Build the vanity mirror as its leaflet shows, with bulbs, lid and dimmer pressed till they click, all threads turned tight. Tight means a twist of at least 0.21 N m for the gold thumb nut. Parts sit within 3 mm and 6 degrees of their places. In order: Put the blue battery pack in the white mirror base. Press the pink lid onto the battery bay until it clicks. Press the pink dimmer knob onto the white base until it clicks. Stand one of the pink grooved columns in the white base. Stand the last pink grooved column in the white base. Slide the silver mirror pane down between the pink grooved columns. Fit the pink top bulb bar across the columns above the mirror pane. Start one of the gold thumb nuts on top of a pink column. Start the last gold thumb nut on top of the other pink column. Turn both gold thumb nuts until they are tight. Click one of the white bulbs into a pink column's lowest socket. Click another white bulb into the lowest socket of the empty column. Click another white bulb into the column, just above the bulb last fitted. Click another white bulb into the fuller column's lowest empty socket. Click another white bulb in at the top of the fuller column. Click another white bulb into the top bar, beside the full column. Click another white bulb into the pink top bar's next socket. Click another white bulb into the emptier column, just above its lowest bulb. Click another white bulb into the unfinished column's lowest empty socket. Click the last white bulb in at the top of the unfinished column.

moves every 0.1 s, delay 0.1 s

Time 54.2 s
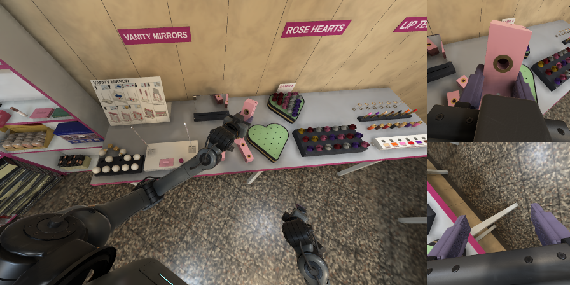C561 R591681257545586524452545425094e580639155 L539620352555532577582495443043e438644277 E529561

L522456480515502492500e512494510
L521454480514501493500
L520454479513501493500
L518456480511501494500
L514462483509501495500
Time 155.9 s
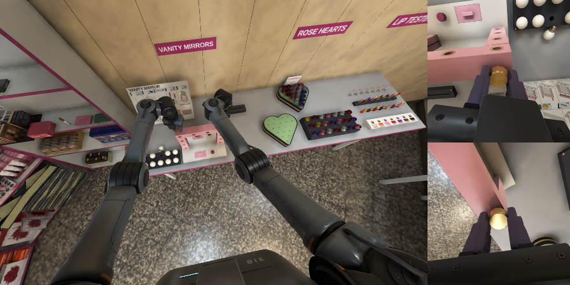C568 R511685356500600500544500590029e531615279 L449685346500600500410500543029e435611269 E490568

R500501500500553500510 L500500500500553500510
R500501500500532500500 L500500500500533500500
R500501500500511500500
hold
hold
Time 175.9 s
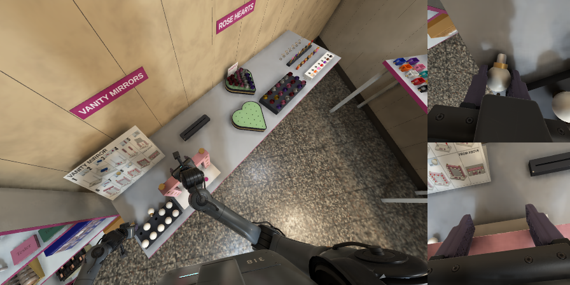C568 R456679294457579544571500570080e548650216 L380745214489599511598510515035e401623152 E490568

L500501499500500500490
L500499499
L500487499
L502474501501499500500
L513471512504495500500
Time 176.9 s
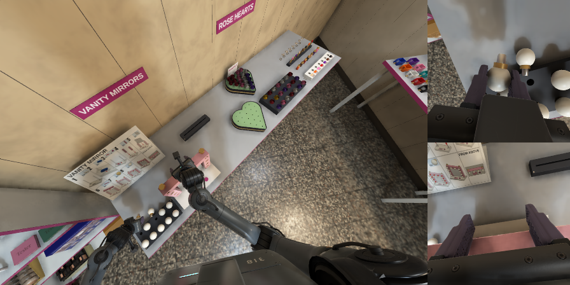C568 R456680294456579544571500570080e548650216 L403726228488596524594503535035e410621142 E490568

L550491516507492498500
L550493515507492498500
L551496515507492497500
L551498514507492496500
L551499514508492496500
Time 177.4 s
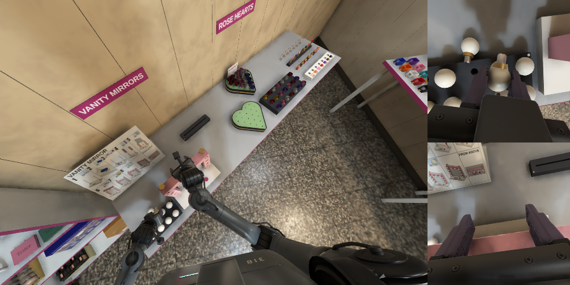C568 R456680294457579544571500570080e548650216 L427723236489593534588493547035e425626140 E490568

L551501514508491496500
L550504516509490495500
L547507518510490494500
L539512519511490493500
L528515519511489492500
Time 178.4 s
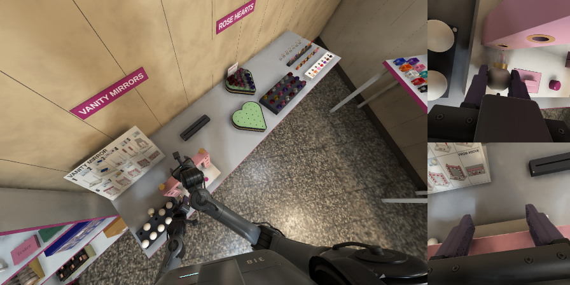C568 R456680294457579544571500570080e548650216 L455733253493581559564459565035e448636148 E490568

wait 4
L501501498
hold
hold
hold
L498500502e494502502
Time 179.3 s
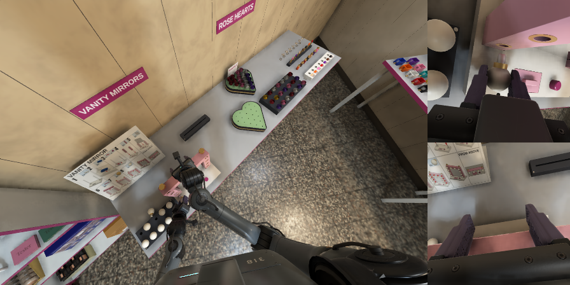C568 R456680294457579544571500570080e548650216 L455733253493581558565459565035e448636148 E490568

L495500505
L493500507
L494500505
L496500502
L499500500
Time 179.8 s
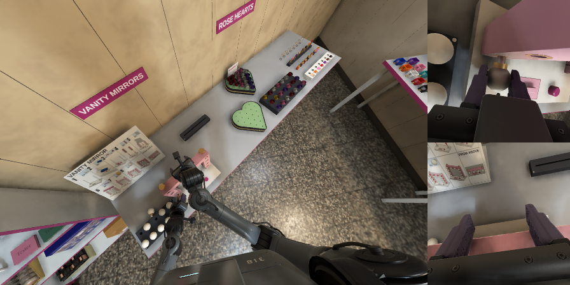C568 R456680294457579544571500570080e548650216 L452733256493581558565459564035e445637150 E490568

hold
hold
L496500504
L492500509
L491501509
L491500509501500501500
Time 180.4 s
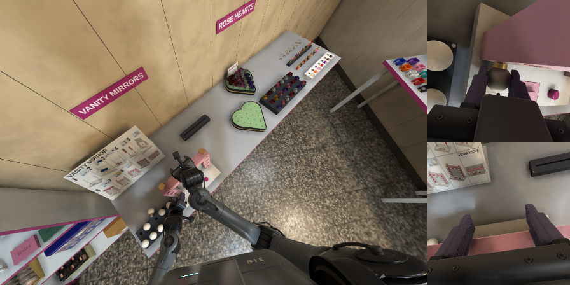C568 R456680294456578544571500570080e548649216 L450733257494582557565459565035e444638151 E490568

L490499509
L491499509
L494499506
L497499502
L500499500
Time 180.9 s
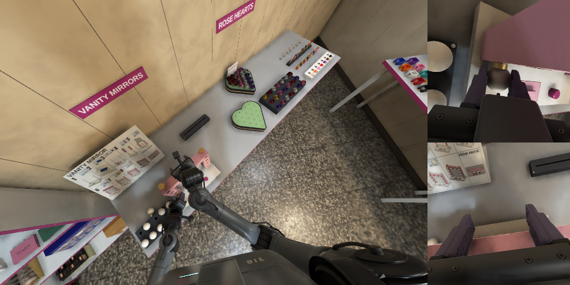C568 R456680294456578544571500570080e548650216 L450733257494582558565459564035e444638151 E490568

L502499498
hold
L502500498
hold
hold
L506500493
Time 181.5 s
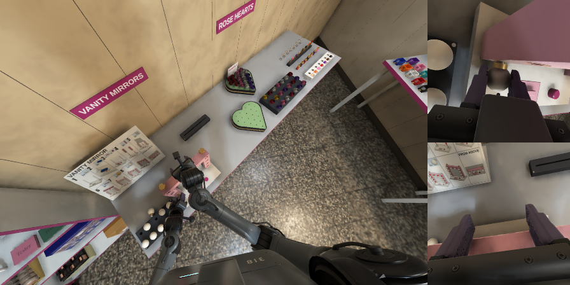C568 R456680294457579544571500570080e548650216 L451733257493581558565459564035e445638151 E490568

L510500489
L508501491
hold
L502500499
hold
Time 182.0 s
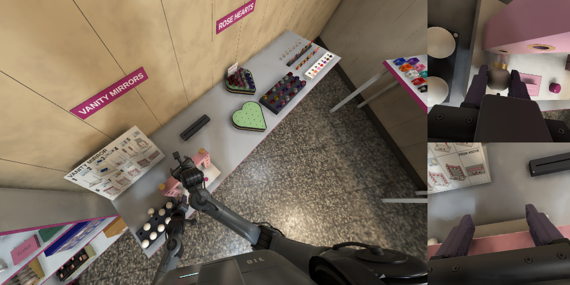C568 R456680294457579544571500570080e548650216 L453733254493581558565459564035e447637149 E490568

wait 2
L499501501499500500500
L497501502498500500500
L496500503498500499500
L497500503498500499500
L498500502
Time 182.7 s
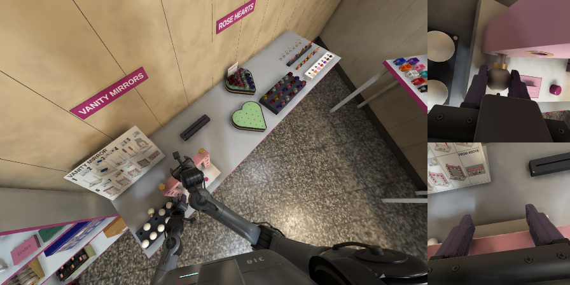C568 R456680294457579544571500570080e548650216 L452733255493582557565461565035e446638150 E490568

L500500500499500500500
hold
hold
L496501504
L491501509
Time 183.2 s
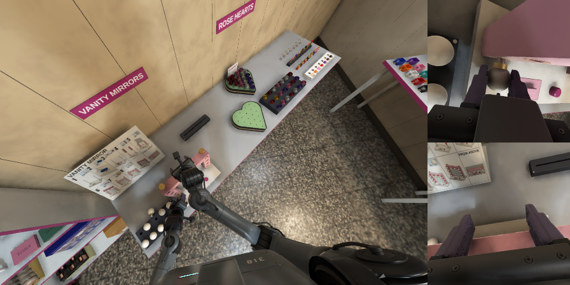C568 R456680294457579544571500570080e548650216 L451733256493583556565461566035e445638151 E490568

L491500509
L490499510
L489499510
L490499510
L493499506
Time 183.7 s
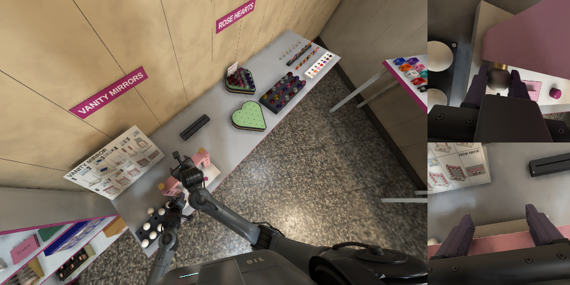C568 R456680295456578544571500570080e548649216 L450733257495584554565461565035e444639152 E490568

L497499503
L499499500
L501499498
L502500498
L502500498
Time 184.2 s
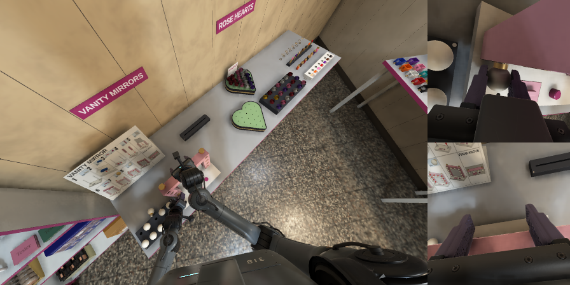C568 R456680294457579544571500570080e548650216 L450733257493583556565461566034e445638151 E490568

hold
hold
hold
hold
L506500493
L510500489
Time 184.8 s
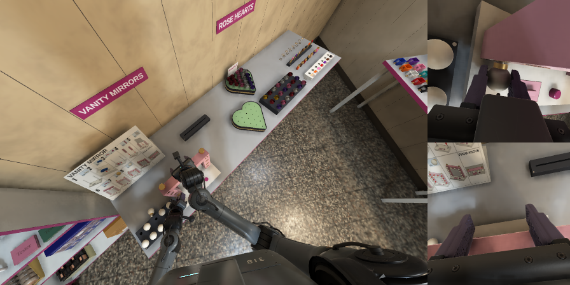C568 R456680294457579544571500570080e548650216 L451733256493583556565461566034e446638150 E490568

L508501491
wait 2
L501500499
hold
L500500501499500500500
L498501502
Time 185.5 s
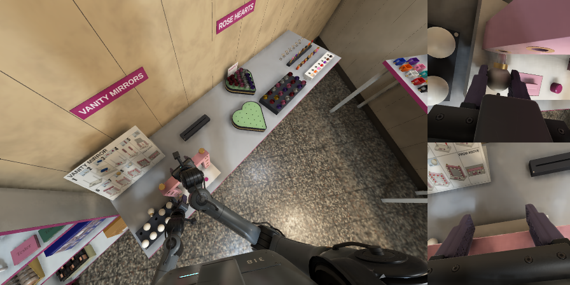C568 R456680294457579544571500570080e548650216 L453733254493583555565461566034e447637150 E490568

L497501503498500500500
L496500503
L498500502499500499500
hold
hold
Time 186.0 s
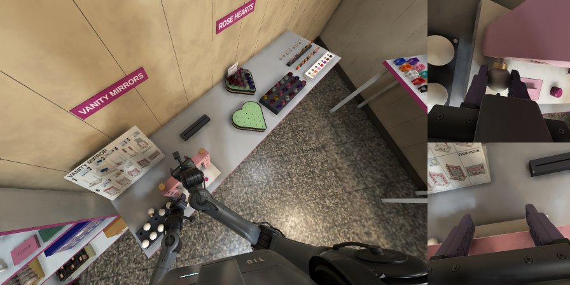C568 R456680294457579544571500570080e548650216 L451733256494584553565463567034e446638151 E490568

hold
hold
L496500504
L491500510
L490500510
L489499511
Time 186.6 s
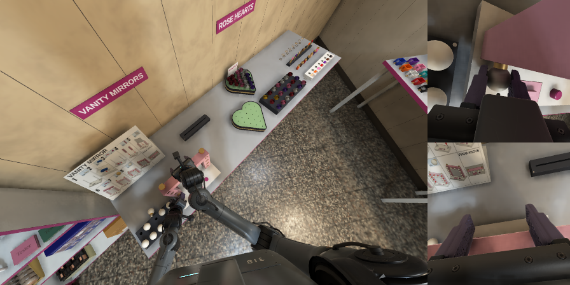C568 R456680294456578544571500570080e548649216 L450733257495585552565463567035e445639152 E490568

L488499511
L489499510
L493500506
L497500502
L500500499
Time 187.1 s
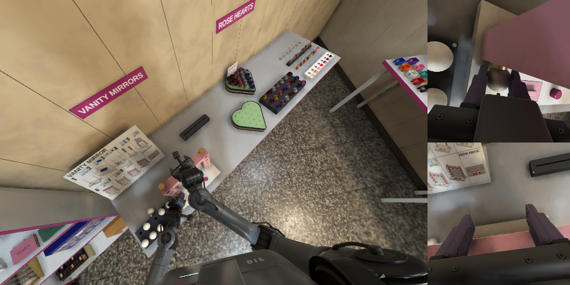C568 R456680294456578544571500570080e548650216 L450733257496585552565463567035e445639152 E490568

L502500497
L503500497
hold
hold
L503500497500500500513
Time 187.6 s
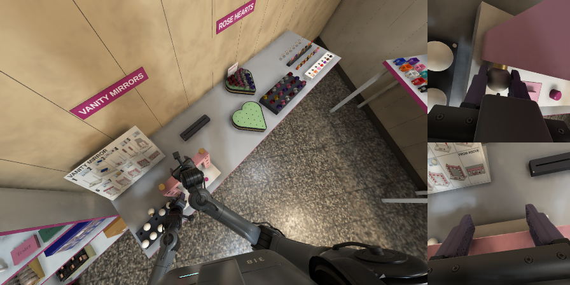C568 R456680294457579544571500570080e548650216 L450733257494584554564463567035e446639152 E490568

hold
hold
L502500497
hold
hold
hold
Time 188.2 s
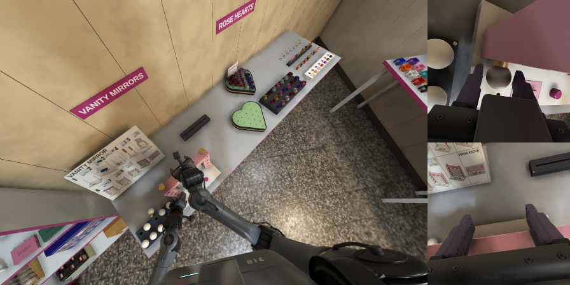C568 R456680294457579544571500570080e548650216 L451733257494584554564462567048e446638151 E490568

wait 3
L501496496
L502489491
L502483488
L503481487e495489485
L502483488501509502503
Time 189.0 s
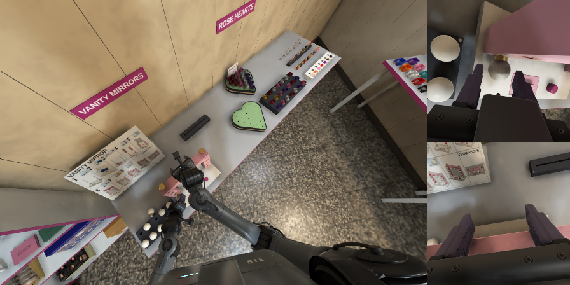C568 R456680294457579544571500570080e548650216 L451726252494584554564462567048e445634146 E490568

L501486490503524506500
L497488491505535508500
L491491490507539508500
L484493490507540507500
L479494490507540507500
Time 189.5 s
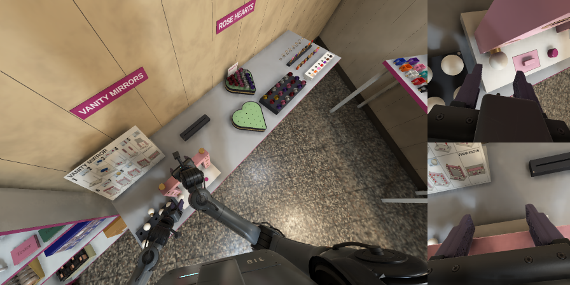C568 R456680294456579544571500570080e548650216 L446720247521579558596471505051e415625144 E490568

L475496490508540506500
L473499490508540504500
L472501490508539503500
L474503490507538503500
L477505489507538502500
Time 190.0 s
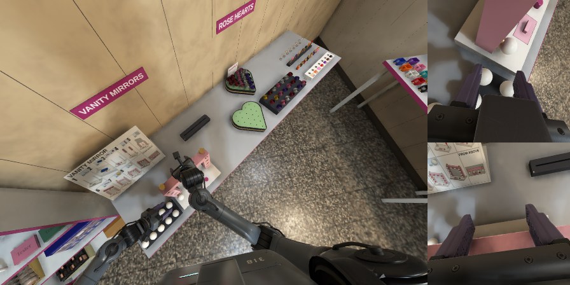C568 R456680294456579544571500570080e548650216 L433719242550574544578482440051e385614160 E490568

L480507490508538500500
L484508489508537499500
L490509489509536497500
L496510490509535496500
L502510491508532495500
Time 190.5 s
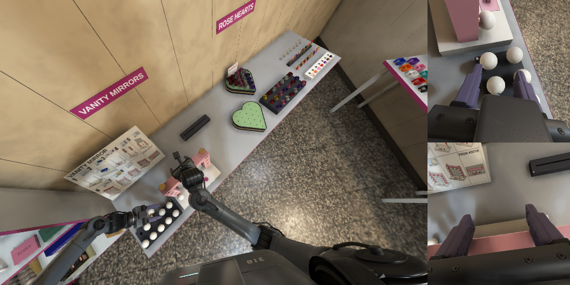C568 R456680294457579544571500570080e548650216 L424724236573567512521495402051e377616183 E490568

L504508493506523496500
L504504496503511498500
hold
L502501499
hold
